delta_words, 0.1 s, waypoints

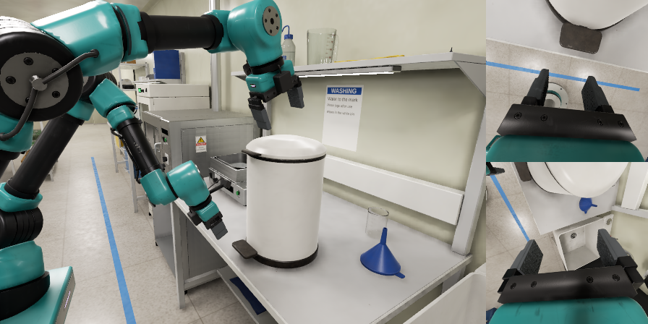R 86 56 625, 32 91 27, 77 -42 49, 94. L -81 410 734, 36 90 23, 54 0 -84, 58. Camera 539, 0 27 96, 100 0 0

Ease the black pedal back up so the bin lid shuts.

R away 1 tipaway 0 L left 11 up 7 near 2 tipleft 1 open 26
